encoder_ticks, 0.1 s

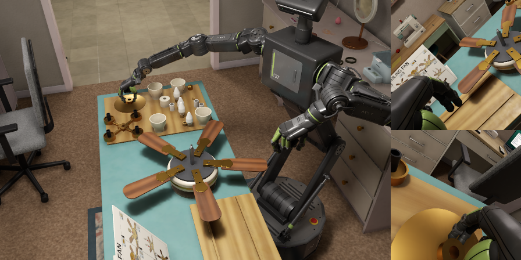R joints 57 63 -71 41 73 -37 26, 504 -683 34, 0 -1 -100, 76 -66 0, 34, tips 15 22 124, 24 70 125, 6 72 125, -10 40 64, -21 39 58. L joints 120 77 -93 104 107 -77 -5, 433 346 368, 0 -1 -100, -82 57 0, 49, tips 15 -15 124, 24 -78 125, 6 -79 126, -9 -40 66, -22 -39 60. Torso joints 459. Base. Camera 1210 956 1220, -44 -64 -63, -81 59 -4
2693,2768,1235,2511,2878,1627,2344,34,15,22,124,24,70,125,6,72,125,-10,40,64,-21,39,58,3410,2927,988,3226,3264,1176,1985,49,15,-15,124,24,-78,125,6,-79,126,-9,-40,66,-22,-39,60,459,0,0,2048

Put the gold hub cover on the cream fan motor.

2704,2786,1237,2541,2864,1609,2360,19,17,43,118,23,59,122,6,61,122,-10,40,61,-20,39,56,3410,2928,988,3226,3264,1176,1985,49,15,-14,124,24,-78,125,6,-79,126,-9,-40,66,-21,-39,59,459,0,0,2048
